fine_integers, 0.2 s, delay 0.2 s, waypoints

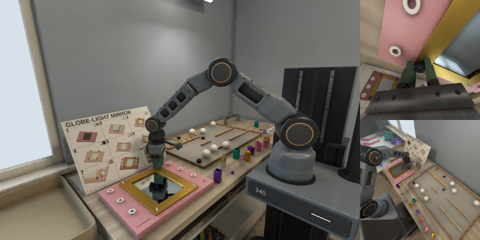R 310 -454 47, 1 0 -100, 77 64 1, 24. Base. Camera 766 179 450, -66 -70 -25, -72 69 -3
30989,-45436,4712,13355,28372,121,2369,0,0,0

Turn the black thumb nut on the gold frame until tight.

31020,-45387,4728,13492,28279,104,3368,2,0,6
